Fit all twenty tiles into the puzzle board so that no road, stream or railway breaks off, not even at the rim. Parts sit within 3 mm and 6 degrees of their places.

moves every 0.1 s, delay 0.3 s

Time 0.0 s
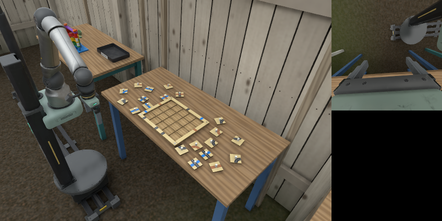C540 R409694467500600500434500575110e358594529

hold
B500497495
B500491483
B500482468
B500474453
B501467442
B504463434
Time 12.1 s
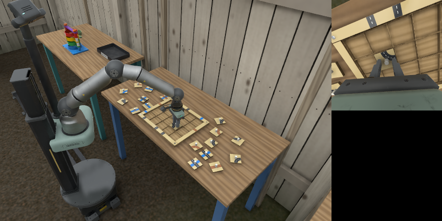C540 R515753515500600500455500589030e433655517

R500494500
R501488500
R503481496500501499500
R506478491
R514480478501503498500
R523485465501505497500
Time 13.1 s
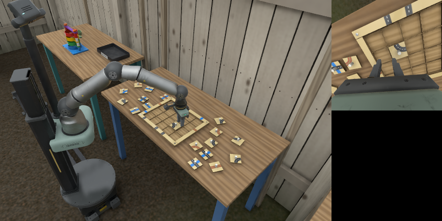C540 R523741504504600501460500592030e433655513

R526508461502505496500
R520508471501504497500
R513506483
R506503492500501499500
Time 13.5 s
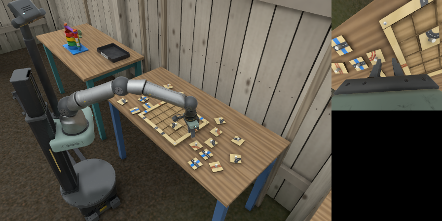C540 R537743482511599504469500595030e442670500

R502501497
hold
hold
hold
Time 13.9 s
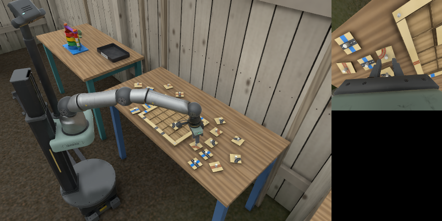C540 R541745476513599504472500596030e446682494

hold
hold
hold
R500500501
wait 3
R500506500
R501512500
R502517500
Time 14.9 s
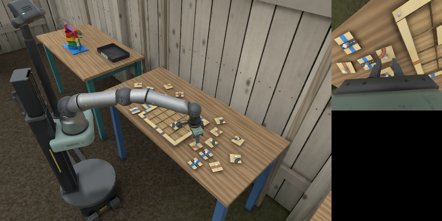C540 R542745476513599504472500596030e446682494

R502518500
R501513500
R500507500
R500503500
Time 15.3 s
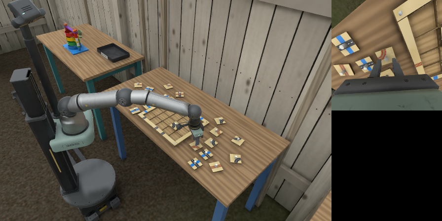C540 R542750476513599504472500596030e447684494

hold
hold
R500500500500500499470
hold
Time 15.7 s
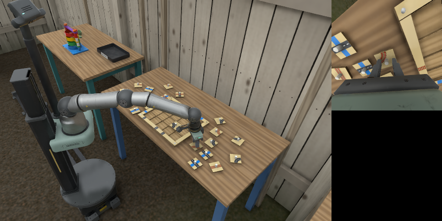C540 R542754476513599504472500596030e447685494

R500500500500500500500
hold
hold
hold
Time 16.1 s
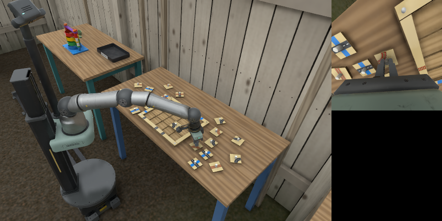C540 R542754476514599504472500596010e447684494

R500493500
R500486500
R500478503500503500500
R501474509500507500500
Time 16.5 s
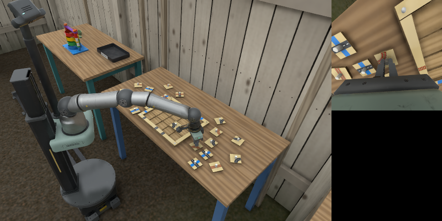C540 R542754476514599504472500596010e447685494

R501475522500514500500
R501481533500523501500
R500488544500530501500
R499496549500534500500
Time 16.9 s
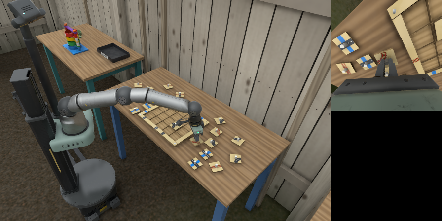C540 R543744479514599503480500598010e446682496

R498500552500535500500
R497500552500536500500
R495500553500536500500
R494500553500536500500
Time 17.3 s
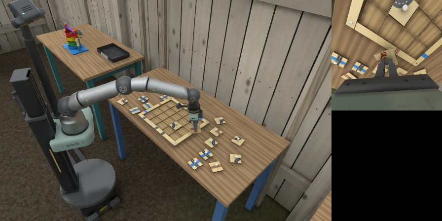C540 R542740498514599497525500597010e445675509

R494502550500534501500
R494503545501530501500
R495506535501523500500
R496510525500516500500
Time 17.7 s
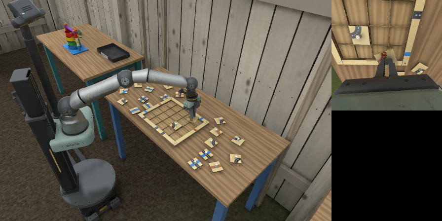C540 R540740521510599490572500570010e444674525

R498513514500509500500
R499514505
R500510501
R500506500500500500500
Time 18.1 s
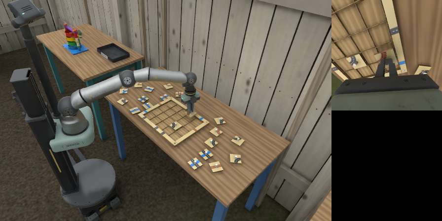C540 R538743535506599488590500544010e445680534

hold
hold
hold
R500503500
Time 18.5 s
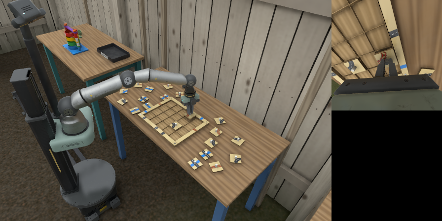C540 R538747536506599488590500543010e445681535

R500506500
R500508500
R500508500
R500508500
R500506500
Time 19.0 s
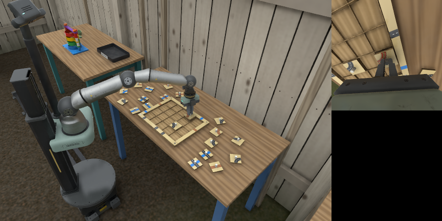C540 R538749536506599488590500543010e445681535

R500504500
R500502500500501500521
hold
hold
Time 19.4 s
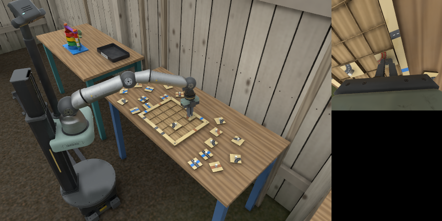C540 R538752536506599488590500543010e445682535

hold
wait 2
R500493500
R500486501
R499478504501501500500
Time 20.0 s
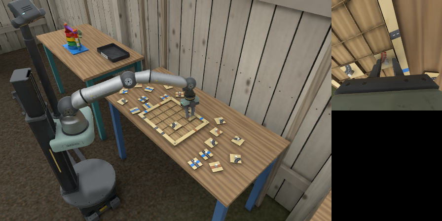C540 R538752536506599488591500542031e445683535

R497475511503502500500
R494476527506505500500
R491480544509509500500
R488489557512513501500
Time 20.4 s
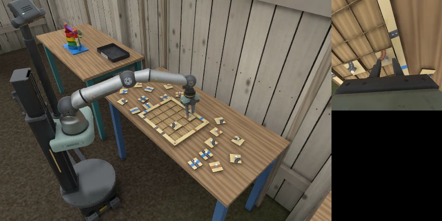C540 R538746537506599488591500542031e445681535

R486496564514514501500
R486501566515514502500
R486502567515515503500
R486506564515514504500
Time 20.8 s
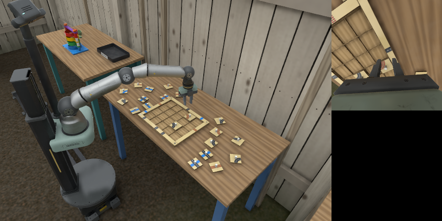C540 R534738554505600500596495529031e442677539

R487510559514513504500
R490512548511510503500e495504515
R492512535508507503500e497505513
R495509521505505502500e499504507
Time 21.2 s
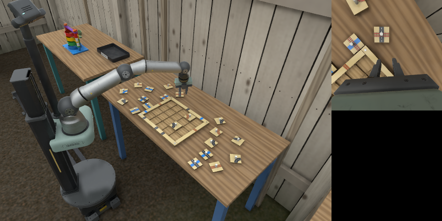C540 R528739583503598522600495507031e439676546

R499505510
R500502504501501500500
R500500501501500500500
hold
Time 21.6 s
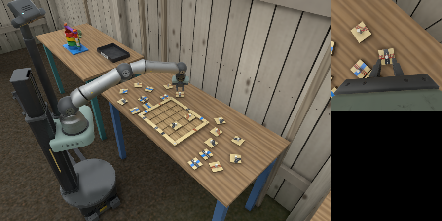C540 R524744599502594533600500494031e438678551

hold
R500506502
R500513503
R500518504
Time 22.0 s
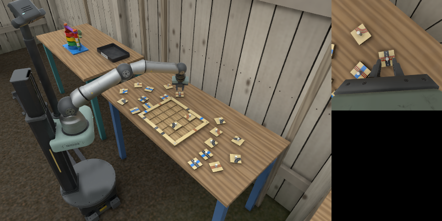C540 R524745600502594534600500493031e438678551

R499518503
R500514501
R500508500
hold
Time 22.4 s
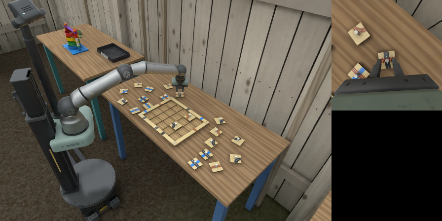C540 R524749601502594534600500493031e438680552

hold
R500500500500500500469
hold
hold
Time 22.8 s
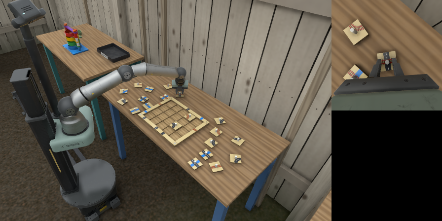C540 R524753602502594534600500493031e439682552

hold
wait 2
R500494500
R500486499
R500478497500502500500
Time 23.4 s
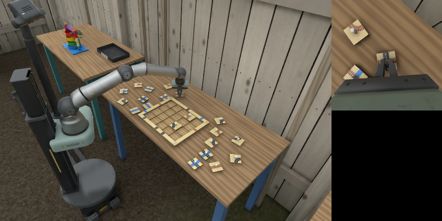C540 R524753602502594534600500493010e439682552

R501474491500505500500
R503475479500511500500
R505480465500517500500
R505489454500522500500
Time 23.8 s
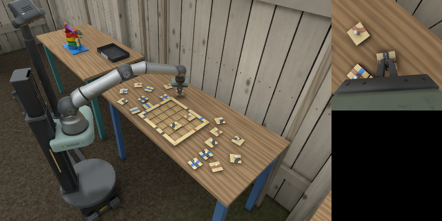C540 R524748601503594534600500492010e438679552

R505496447500525500500
R505500442500527500500
R505500440499527500500
R503501443499525500500
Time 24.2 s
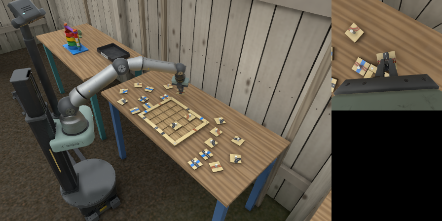C540 R526740587511594533595500469010e433666547

R501503449500522501500
R501506461500517501500
R501511472499512500500
R500513485499506500500
